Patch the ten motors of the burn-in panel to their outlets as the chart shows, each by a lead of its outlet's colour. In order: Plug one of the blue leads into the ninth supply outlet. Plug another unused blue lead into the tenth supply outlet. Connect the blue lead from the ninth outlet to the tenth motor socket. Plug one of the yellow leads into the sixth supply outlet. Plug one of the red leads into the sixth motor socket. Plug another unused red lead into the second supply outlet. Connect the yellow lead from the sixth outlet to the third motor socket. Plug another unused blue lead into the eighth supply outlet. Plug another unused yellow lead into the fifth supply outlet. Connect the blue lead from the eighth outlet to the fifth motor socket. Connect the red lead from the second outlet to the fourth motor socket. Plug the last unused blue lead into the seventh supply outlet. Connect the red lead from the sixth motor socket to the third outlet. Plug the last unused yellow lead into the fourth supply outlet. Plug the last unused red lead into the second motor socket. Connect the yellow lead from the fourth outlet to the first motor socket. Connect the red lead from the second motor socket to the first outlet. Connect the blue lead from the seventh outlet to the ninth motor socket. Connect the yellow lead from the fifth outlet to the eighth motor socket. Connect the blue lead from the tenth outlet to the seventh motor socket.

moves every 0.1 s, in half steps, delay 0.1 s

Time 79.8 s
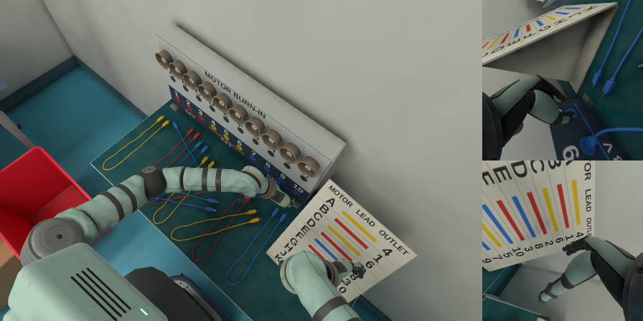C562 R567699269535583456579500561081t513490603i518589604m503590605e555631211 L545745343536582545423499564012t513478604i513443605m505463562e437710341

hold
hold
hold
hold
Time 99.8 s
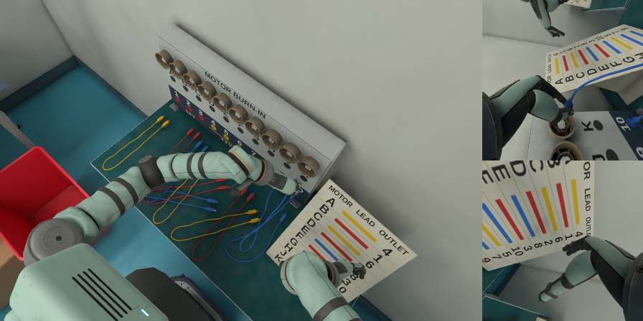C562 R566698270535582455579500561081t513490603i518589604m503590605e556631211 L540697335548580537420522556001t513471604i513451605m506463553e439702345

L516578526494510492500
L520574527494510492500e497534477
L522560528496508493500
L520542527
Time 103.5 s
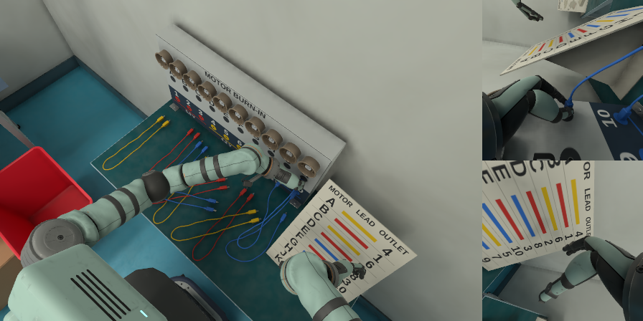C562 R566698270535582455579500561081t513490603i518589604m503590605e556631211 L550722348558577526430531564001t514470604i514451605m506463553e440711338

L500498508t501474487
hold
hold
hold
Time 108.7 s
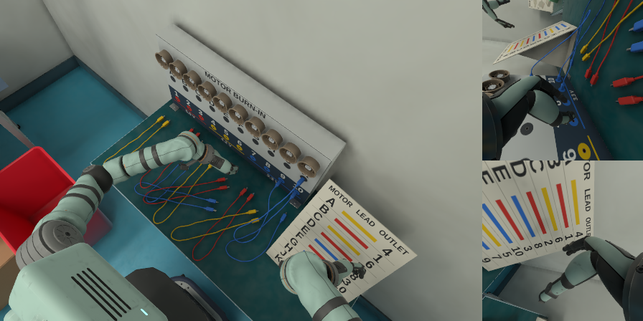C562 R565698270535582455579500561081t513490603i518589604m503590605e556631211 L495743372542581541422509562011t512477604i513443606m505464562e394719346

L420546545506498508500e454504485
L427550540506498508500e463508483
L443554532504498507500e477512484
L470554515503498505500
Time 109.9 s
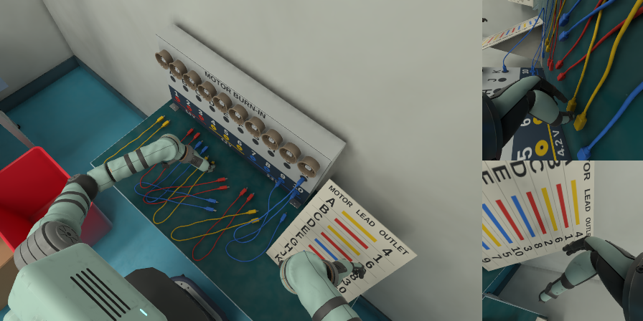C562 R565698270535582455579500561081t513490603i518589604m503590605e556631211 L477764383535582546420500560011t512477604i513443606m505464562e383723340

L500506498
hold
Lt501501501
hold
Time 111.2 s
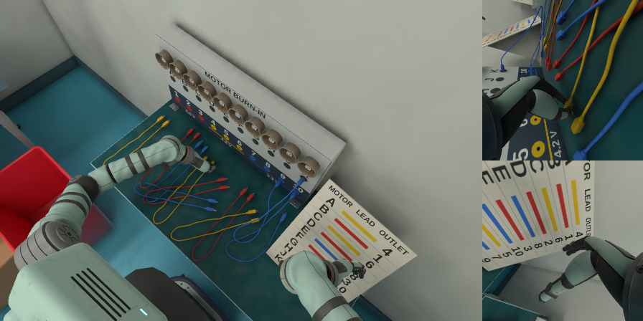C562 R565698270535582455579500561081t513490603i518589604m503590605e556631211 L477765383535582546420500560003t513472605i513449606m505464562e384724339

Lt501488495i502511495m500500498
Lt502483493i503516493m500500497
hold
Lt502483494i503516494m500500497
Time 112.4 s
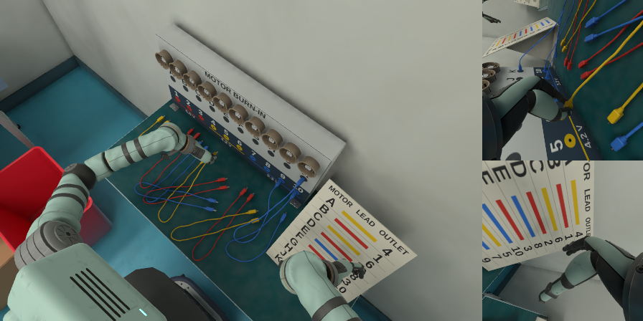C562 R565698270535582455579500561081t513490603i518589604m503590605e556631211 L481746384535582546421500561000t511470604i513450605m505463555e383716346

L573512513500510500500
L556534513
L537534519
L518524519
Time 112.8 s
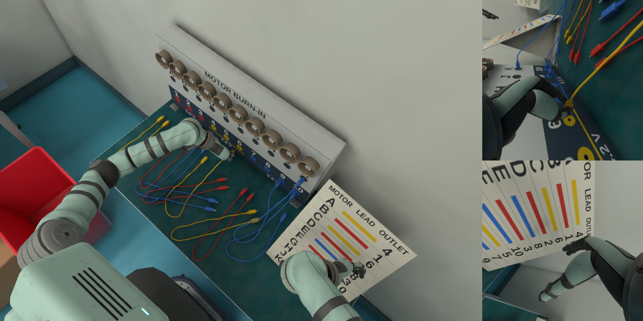C562 R566698270535582455579500561081t513490603i518589604m503590605e556631211 L496749387538582543425500566000t512469604i514450605m505462553e400715349

L506510510
Lt506478491
hold
hold
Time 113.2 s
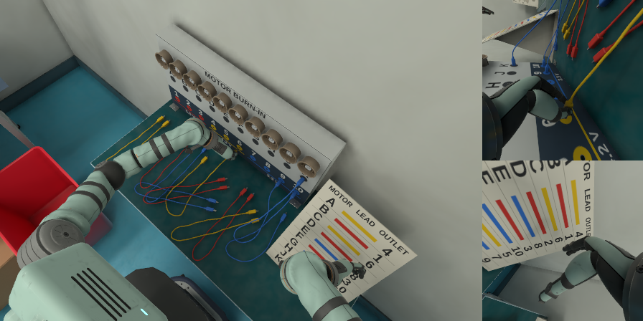C562 R565698270535582455579500561081t513490603i518589604m503590605e556631211 L498752390538582543425500566000t512469604i514450605m505462553e404716348

hold
hold
L504498501500498498500
L507498504502494499500
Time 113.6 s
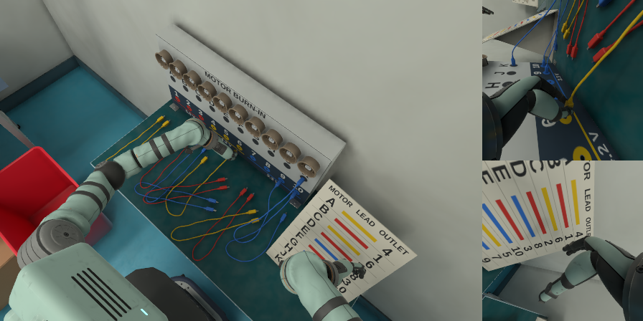C562 R565698270535582455579500561081t513490603i518589604m503590605e556631211 L498752390538582543424500565001t514470604i514450605m505462553e404716348

L507498506
L505496505
L505496505
L503496505
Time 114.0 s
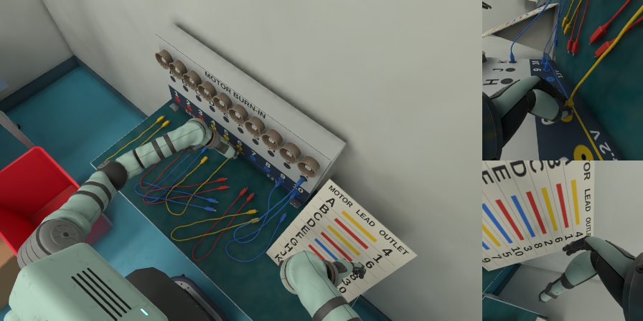C562 R566698270535582455579500561081t513490603i518589604m503590605e556631211 L500752391537581545423500564001t514470604i514450605m505462553e406716348

L501496502
hold
hold
L501498504t503475488i504525487
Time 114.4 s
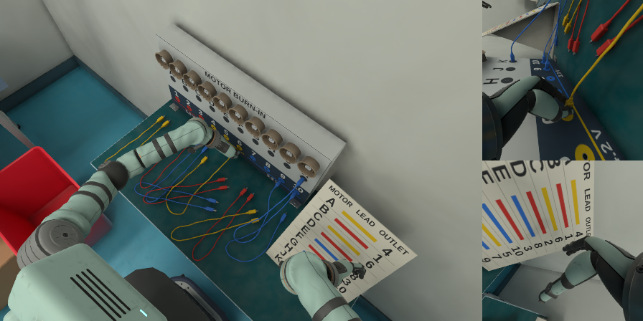C562 R565698270535582455579500561081t513490603i518589604m503590605e556631211 L500752391537581545423500564001t515470604i515450605m505462553e407715348

L500498508t503473486i504527485
L500496508t503472486i505528485
L500496510
hold
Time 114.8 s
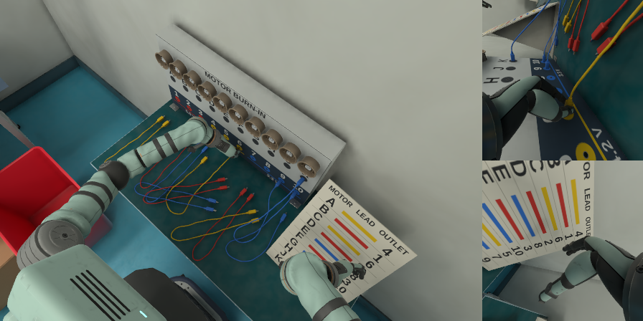C562 R565698270535582455579500561081t513490603i518589604m503590605e556631211 L500752392537581545423500564000t515469604i514450605m505462553e408715348

hold
L501500506
hold
hold
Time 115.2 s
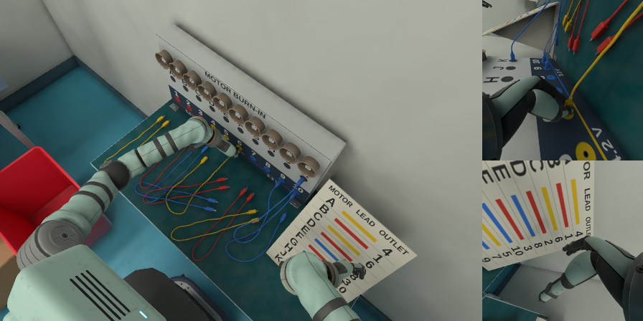C562 R565698270535582455579500561081t513490603i518589604m503590605e556631211 L500752392537581545423500564000t515469604i513450605m505462553e408715348

L498500508
L500500510
L502500511
L505500514
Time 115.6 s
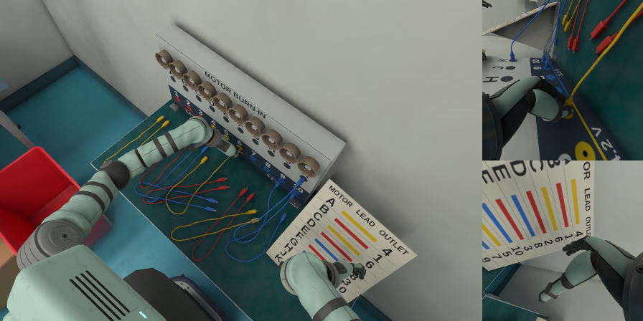C562 R565698270535582455579500561081t513490603i518589604m503590605e556631211 L500752393537581545423500564000t515469604i514450605m505462553e408715348

L507500516t502473487
L505500515
Lt501472486
L502498511
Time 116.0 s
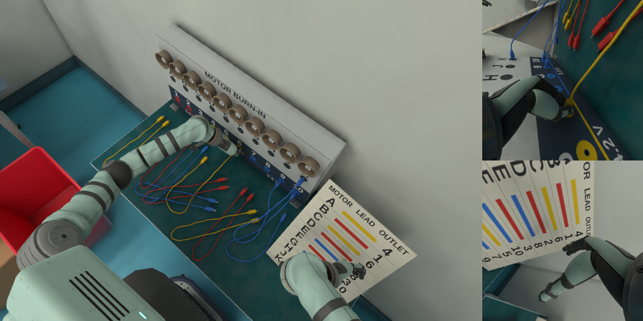C562 R565698270535582455579500561081t513490603i518589604m503590605e556631211 L501752394537581545423500564000t516469604i514450605m505462553e410714348

R500498502 L498498501
L493496494
L493496494
hold
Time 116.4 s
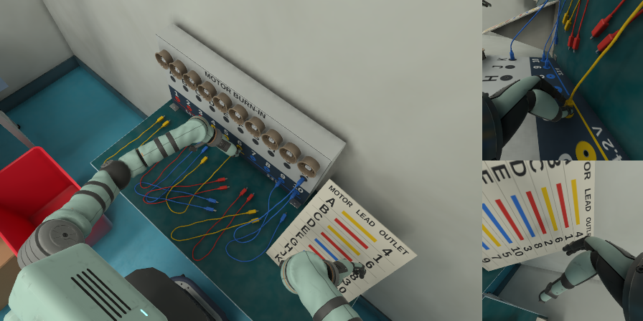C562 R566698270535582455579500561081t513490603i518589604m503590605e556631211 L501752393537581545423500564000t514469604i513450605m505462553e409715348

hold
Lt503478490i504522490
Lt501492498i501508498
Lt500501500i500499500
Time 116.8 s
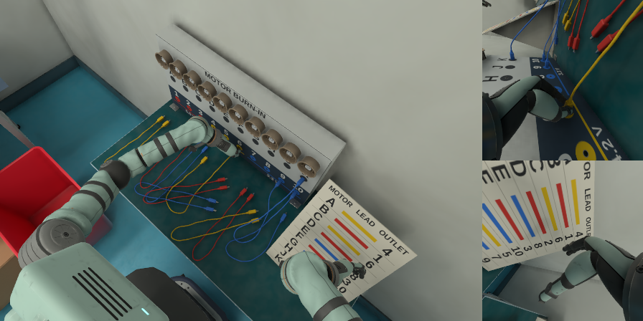C562 R566698270535582455579500561081t513490603i518589604m503590605e556631210 L501752393537581545423500564000t513469604i513450605m505462553e408715348

Lt500501500
Lt500502499i500499499
Lt501502500i500499500
Lt500507500i499496500m500500501
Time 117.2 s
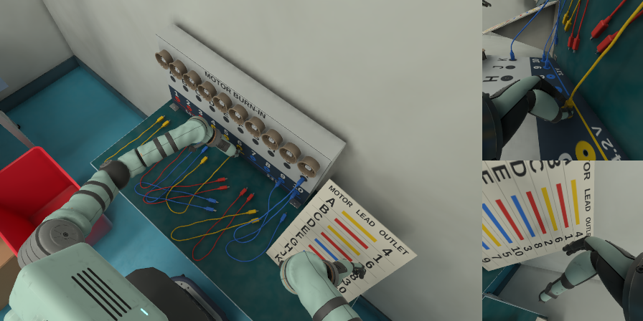C562 R566698270535582455579500561081t513490603i518589604m503590605e556631210 L501752393537581545423500564004t513471604i513447606m505462553e408715348

Li500495499m500501504
Li500497499
Li500499500m500502504
L497494495m500500505
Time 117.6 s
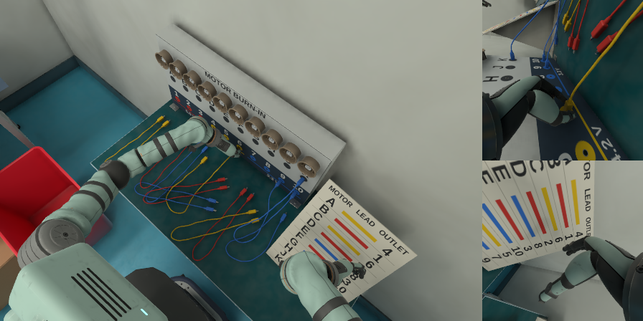C562 R566698270535582455579500561081t513490603i518589604m503590605e556631211 L500752393537581545423500564012t513478604i513443605m505464557e408715348

L491482488i500501500
L483468477i500501500m500499503
L470468462500504500500
L457474447500510500500m500500501
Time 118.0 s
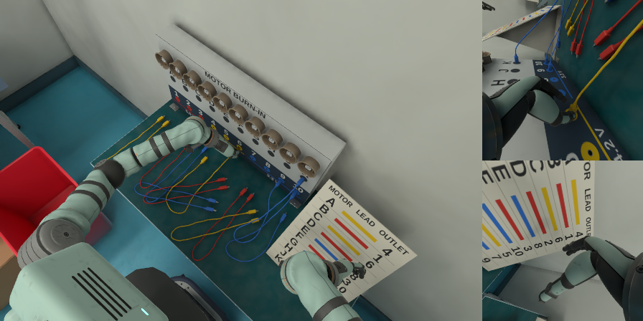C562 R566698270535582455579500561081t513490603i518589604m503590605e556631211 L498748389537581545423499564012t513478604i513443605m505464561e404715349

L451490437498520500500m500500501
L452506435498530500500
L457512438498534500500
L463512446498534501500
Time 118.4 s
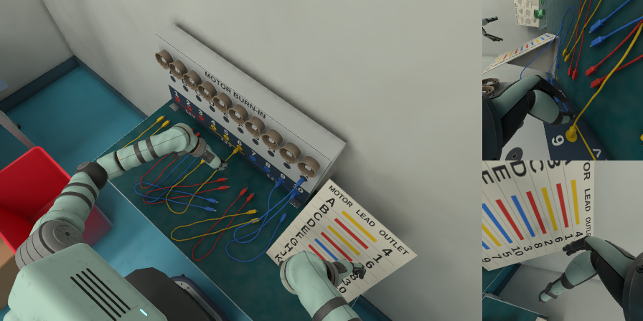C562 R565698270535582455579500561081t513490603i518589604m503590605e556631211 L488747376544581539435500576012t513478604i513443605m505464562e391716347

L475512459498534501500
L485512470498534501500
L499514485500534502500
L511516498500534500500
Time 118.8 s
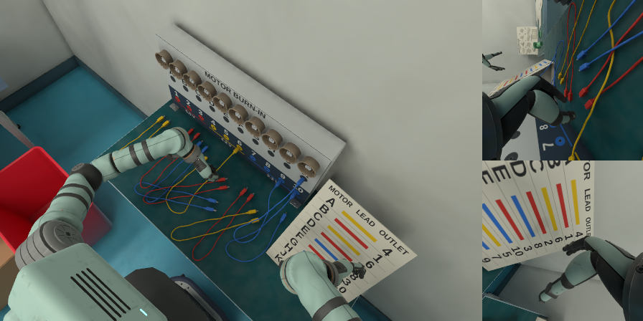C562 R565698270535582455579500561081t513490603i518589604m503590605e556631211 L483750368551582526456500590012t513478604i513443605m505464562e387717346

L514524503500530500500
L513534505500524500500
L508538502500514500500
L500536498
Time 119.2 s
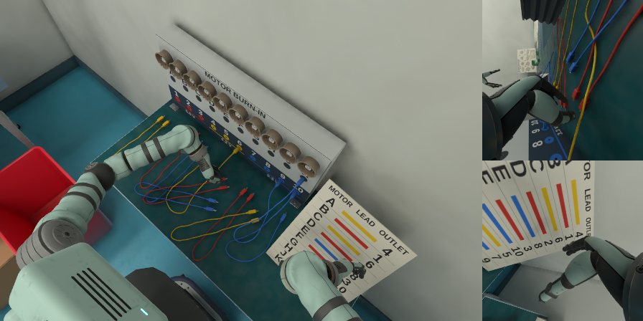C562 R566698270535582455579500561081t513490603i518589604m503590605e556631211 L486757368556582514475500597012t513478604i513443605m505464562e396717347

L499522498
hold
hold
hold
hold
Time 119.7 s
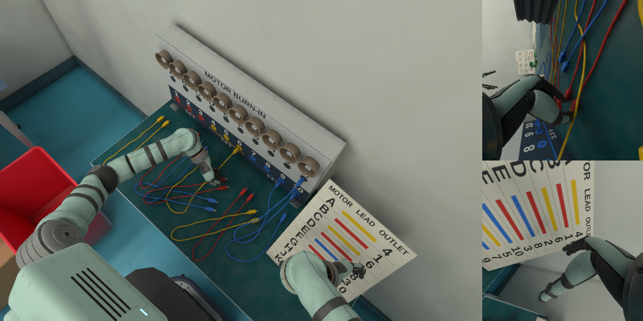C562 R566698270535582455579500561081t513490603i518589604m503590605e556631211 L487762368556582514476500597012t513478604i513443605m505464562e398719346

L498504500
L498512500
L498516500
L500514500
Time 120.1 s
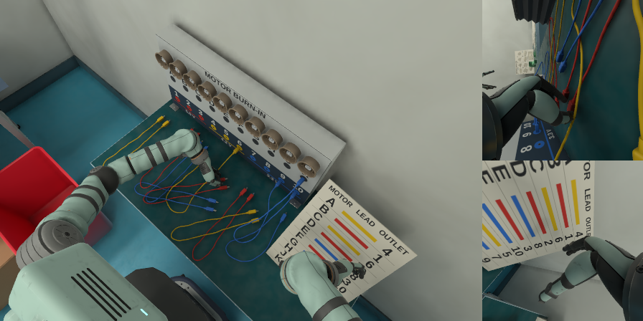C562 R566698270535582455579500561081t513490603i518589604m503590605e556631211 L486764368556582514476500597012t513478604i513443605m505464562e399720345

hold
L499500498
hold
hold
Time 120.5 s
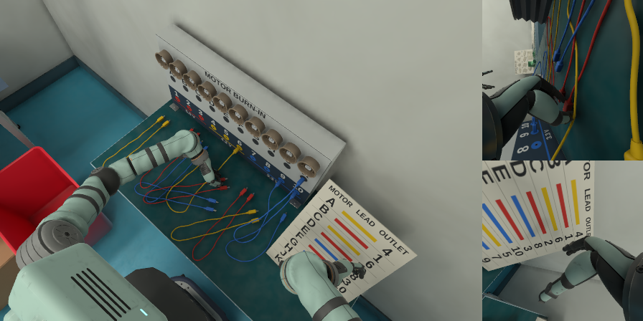C562 R566698270535582455579500561081t513490603i518589604m503590605e556631211 L486766369556582514476500597012t513478604i513444605m505464562e400720345

Lt500497500i500502500
L499496498t500495500i500505500
hold
Lt500496500i500505500
Lt500496500i501505500
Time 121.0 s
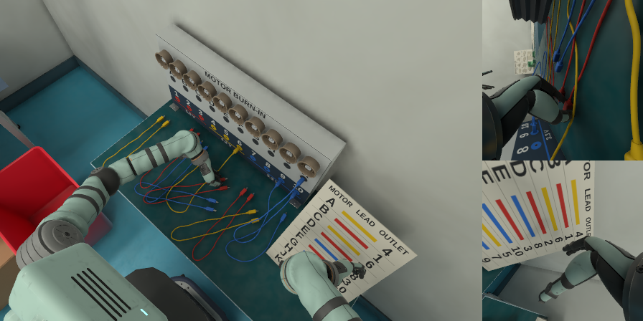C562 R566698270535582455579500561081t513490603i518589604m503590605e556631211 L486766369556582514476500597006t513474604i513447605m505464562e399720345

Lt500496500i501505500
Lt500498499
Lt501490497i502511496m500500499
Lt502484495i503517494m500500497
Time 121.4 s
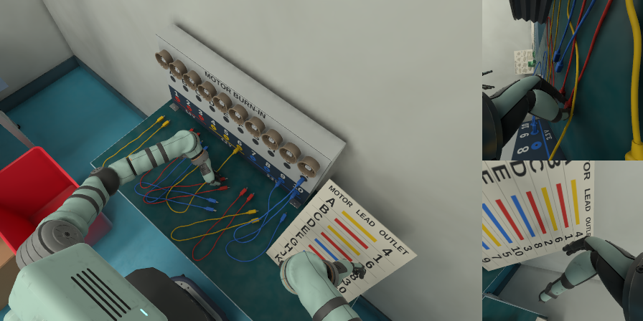C562 R566698270535582455579500561081t513490603i518589604m503590605e556631211 L486765368556582514476500597003t513472605i513450606m505464562e399720345

Lt502482494i503518493
L500498498m500500497
Lm500500497
Lt502483494
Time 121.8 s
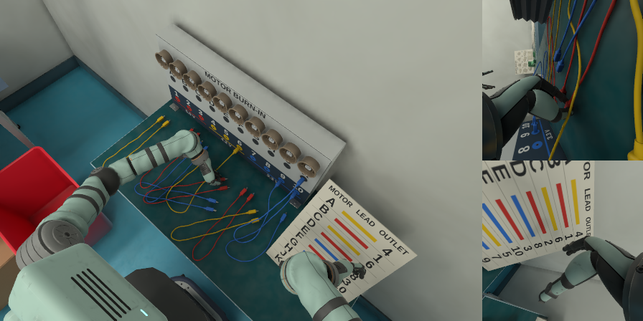C562 R566698270535582455579500561081t513490603i518589604m503590605e556631211 L487765368556582514476500597001t512471604i517452606m505464559e400720345

hold
Lm500500497
hold
hold
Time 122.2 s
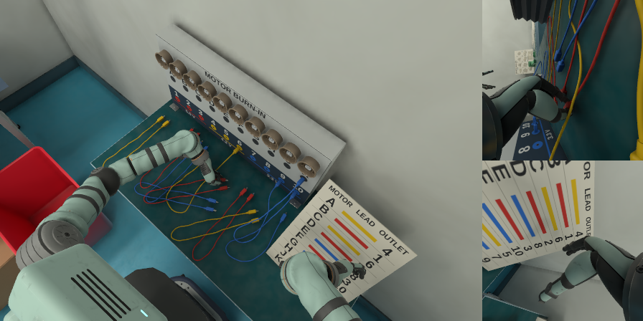C562 R566698270535582455579500561081t513490603i518589604m503590605e556631211 L487765368556582514476500597000t510470604i517452606m505463556e400720345

Lt505484494m500499498
L496490499t506477490i500524488
L496464499t507474489i501526486
L500432500t507474488i502527485
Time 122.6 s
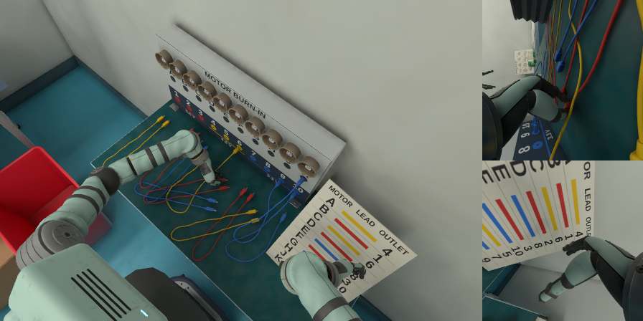C562 R566698270535582455579500561081t513490603i518589604m503590605e556631211 L487764368556582514476500597000t509470604i517452606m505463553e399720345

L500410500t508477490i503524488
L501404504496494499500t508475489i504526487
L505414512492486498500t508473488i505527486
L510430519489480495500
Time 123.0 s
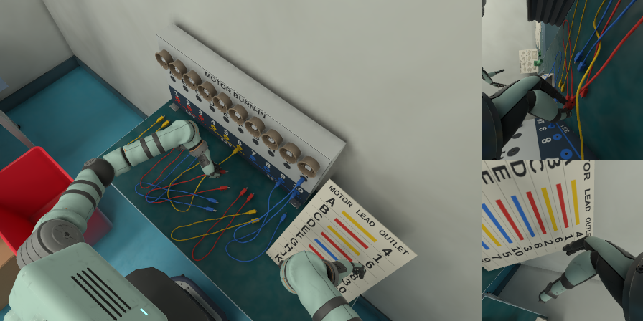C562 R565698270535582455579500561081t513490603i518589604m503590605e556631211 L487747369556582515474501596001t509471604i513452606m505462553e396713350

L511448523487476495500t507476490i505524488
L511458525487474495500t506484494i503517493m500500499
L511460525487474493500t505487496i502513495
L511462523490474491500
